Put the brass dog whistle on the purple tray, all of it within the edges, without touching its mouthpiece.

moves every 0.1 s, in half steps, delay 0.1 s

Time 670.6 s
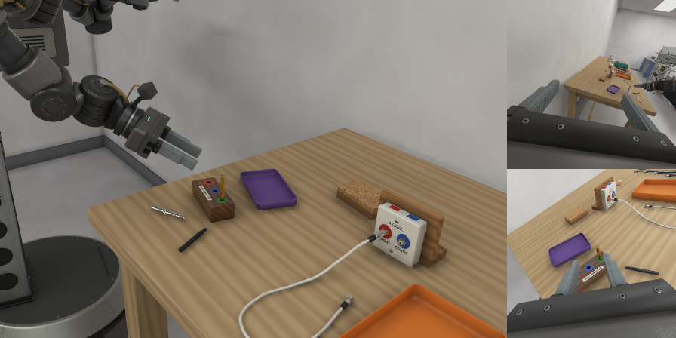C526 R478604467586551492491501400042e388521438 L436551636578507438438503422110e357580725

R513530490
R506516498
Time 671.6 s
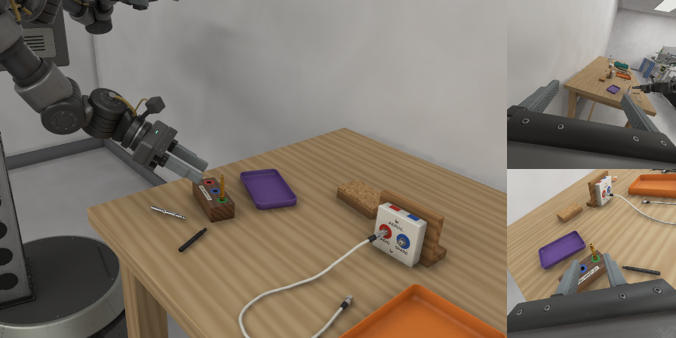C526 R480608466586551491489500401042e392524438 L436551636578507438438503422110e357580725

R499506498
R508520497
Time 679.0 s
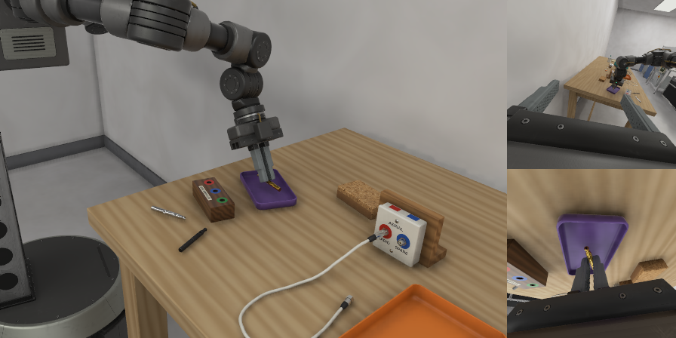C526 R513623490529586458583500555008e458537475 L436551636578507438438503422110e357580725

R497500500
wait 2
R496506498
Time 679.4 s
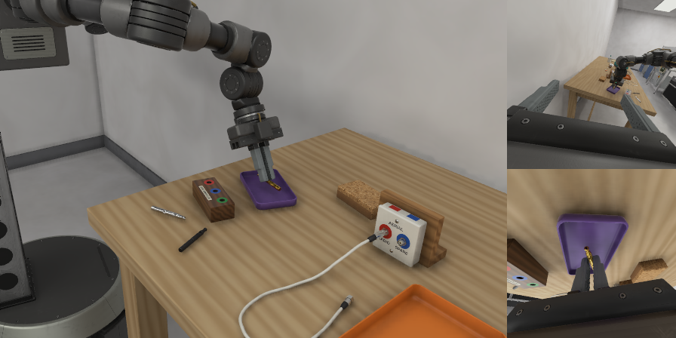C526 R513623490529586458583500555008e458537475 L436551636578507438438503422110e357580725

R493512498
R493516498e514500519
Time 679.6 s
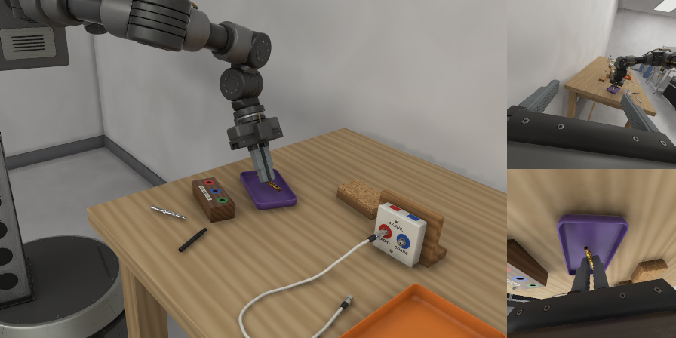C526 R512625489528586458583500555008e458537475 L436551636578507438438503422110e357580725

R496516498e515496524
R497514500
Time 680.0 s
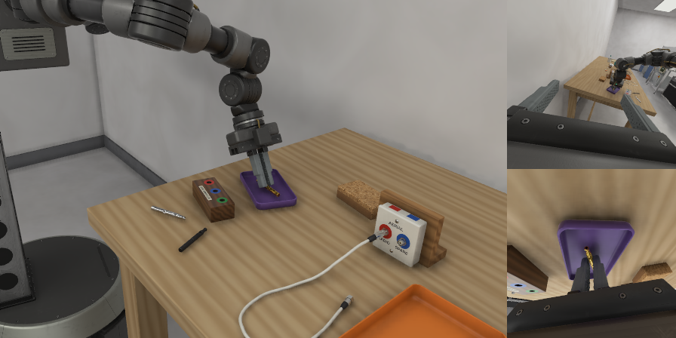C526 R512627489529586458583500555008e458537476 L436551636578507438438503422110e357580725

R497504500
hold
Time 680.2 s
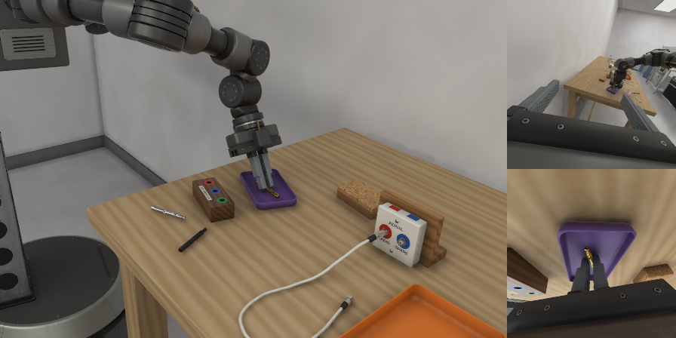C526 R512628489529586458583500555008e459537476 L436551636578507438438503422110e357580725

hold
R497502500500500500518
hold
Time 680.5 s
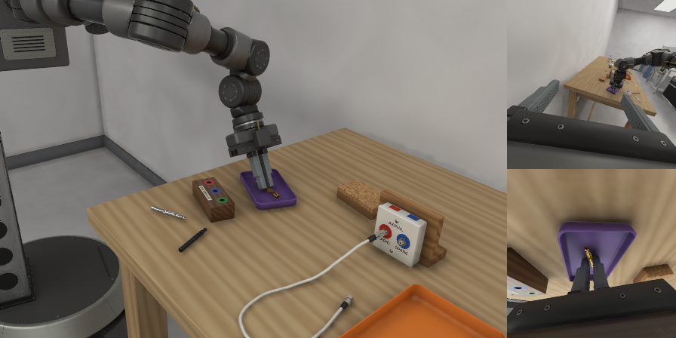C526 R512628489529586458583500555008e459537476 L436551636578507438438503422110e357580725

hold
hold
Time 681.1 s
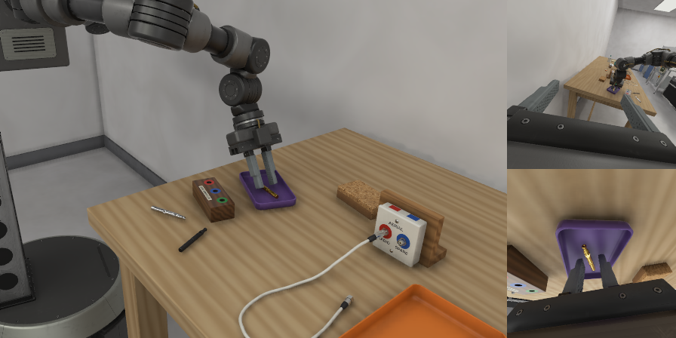C526 R512624489528586458583500555026e458534476 L436551636578507438438503422110e357580725

R497430500508510494500e497458500
R497424500514516492500e492460493
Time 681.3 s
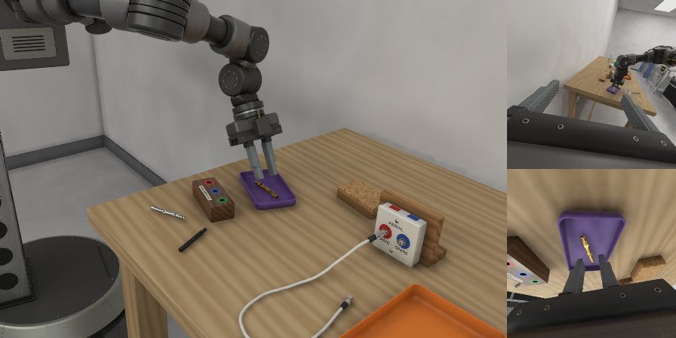C526 R512617490529587459585496553026e457530474 L436551636578507438438503422110e357580725

R498424501517518490500e490458493
R498432501517518490500e491466494
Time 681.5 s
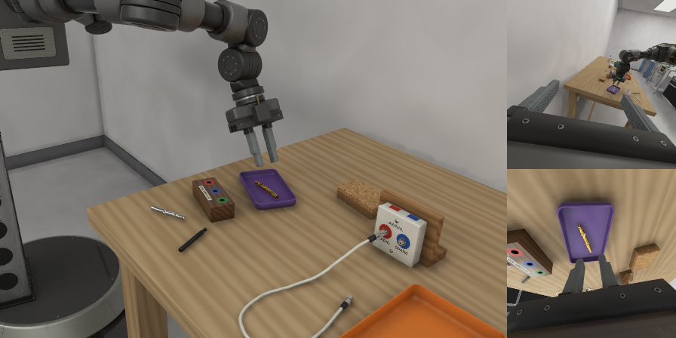C526 R512608490530588464588489546026e454526472 L436551636578507438438503422110e356580725

R497444500514516492500e493476498
R498466501
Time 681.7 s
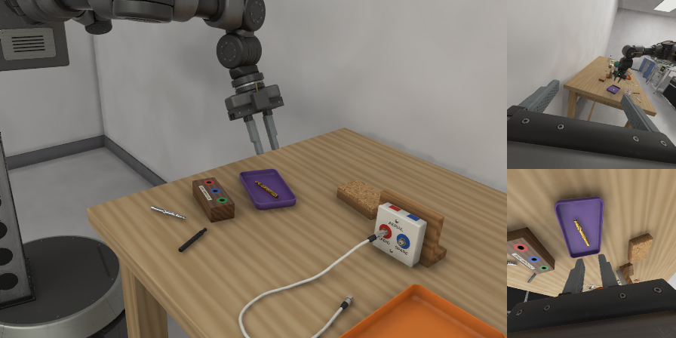C526 R512603490530589466590485541026e452524469 L436551636578507438438503422110e357580725

hold
hold
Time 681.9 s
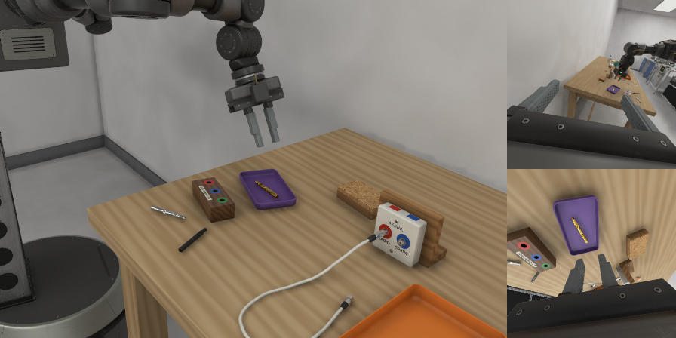C526 R512602490530589466590485540026e452523469 L436551636578507438438503422110e357580726

hold
hold
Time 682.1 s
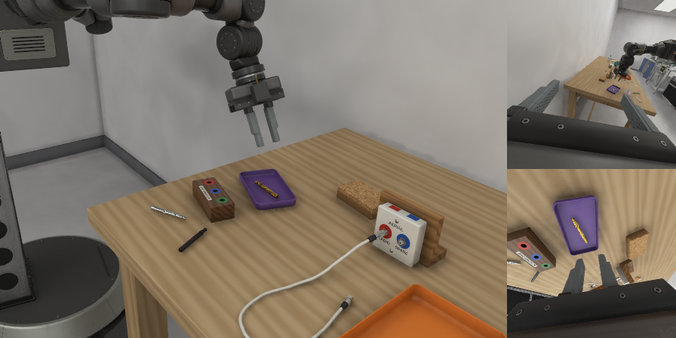C526 R513602490530589466590485540026e452523469 L436551636578507438438503422110e357580726

hold
hold
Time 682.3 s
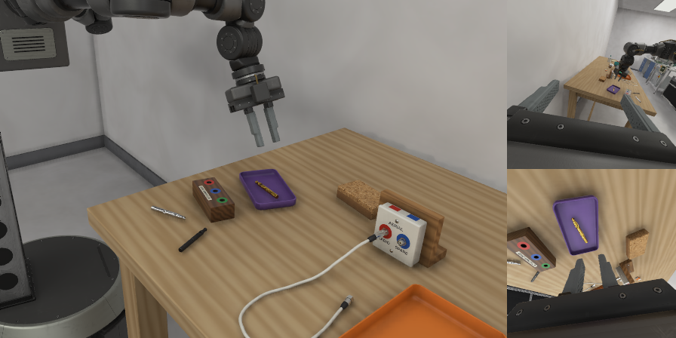C526 R513602490530589466590485540026e452523469 L436551636578507438438503422110e357580726

hold
hold
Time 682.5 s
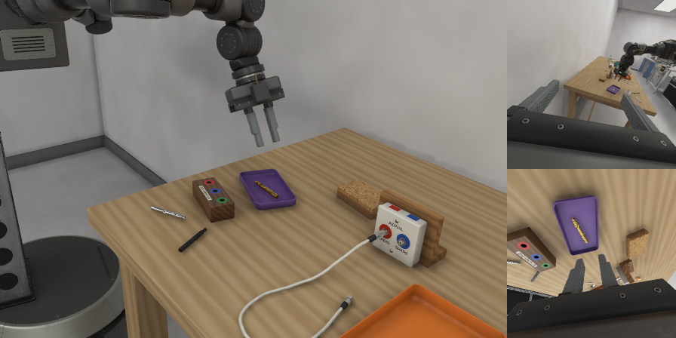C526 R513602490530589466590485540026e452523469 L436551636578507438438503422110e357580726

hold
hold
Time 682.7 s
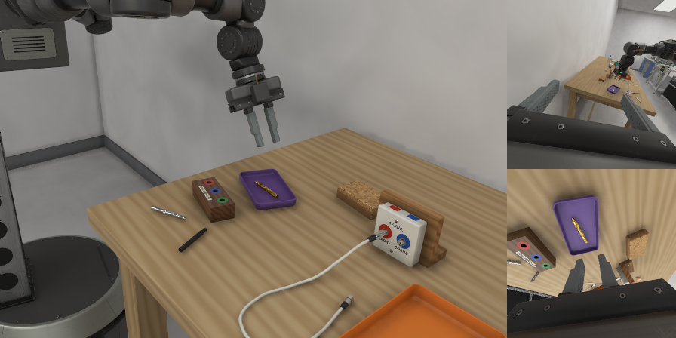C526 R513602490530589466590485540026e452523469 L436551636578507438438503422110e357580726

done
